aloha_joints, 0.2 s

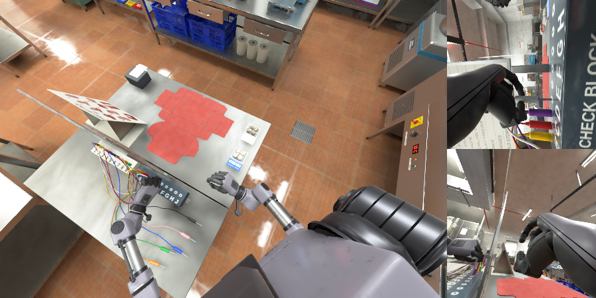R joints -33 -3 106 137 -45 -118, 333 -35 175, 73 63 -28, 44 -10 89, 8, tips 15 30 108, 22 63 109, 5 43 74, -11 40 66, -27 38 60. L joints -3 16 92 99 -48 -142, 519 185 116, 88 -24 -41, 7 92 -38, 1, tips 13 -34 108, 22 -55 110, 5 -45 62, -12 -43 56, -28 -41 51. Torso joints 577. Base. Head -34 69. Camera 206 -32 861, 30 -20 -93, -57 -82 0
[-0.048, 0.283, 1.607, 1.733, -0.836, -2.481, 0.01, 0.013, -0.034, 0.108, 0.022, -0.055, 0.110, 0.005, -0.045, 0.062, -0.012, -0.043, 0.056, -0.028, -0.041, 0.051, -0.573, -0.060, 1.842, 2.396, -0.787, -2.068, 0.08, 0.015, 0.030, 0.108, 0.022, 0.063, 0.109, 0.005, 0.043, 0.074, -0.011, 0.040, 0.066, -0.027, 0.038, 0.060, 0.577, 0.000, 0.000, 0.000, -0.601, 1.201]

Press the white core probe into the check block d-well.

[-0.047, 0.283, 1.603, 1.735, -0.837, -2.485, 0.00, 0.017, -0.046, 0.103, 0.021, -0.044, 0.103, 0.005, -0.045, 0.062, -0.012, -0.044, 0.055, -0.027, -0.040, 0.051, -0.572, -0.060, 1.842, 2.396, -0.787, -2.067, 0.09, 0.015, 0.030, 0.108, 0.022, 0.063, 0.109, 0.005, 0.043, 0.074, -0.012, 0.041, 0.066, -0.027, 0.038, 0.059, 0.577, 0.000, 0.000, 0.000, -0.600, 1.201]
